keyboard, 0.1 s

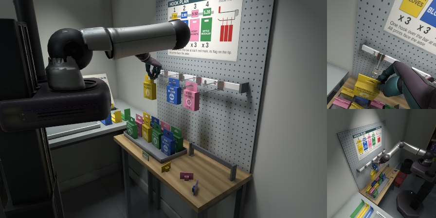R -64 205 1215, -6 96 27, 84 -10 54, 0, tips 14 40 124, 24 50 126, 6 52 125, -10 42 56, -22 42 51. Base. Camera 606, 0 31 95, 100 0 0

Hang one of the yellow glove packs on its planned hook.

> d3 w2 e1
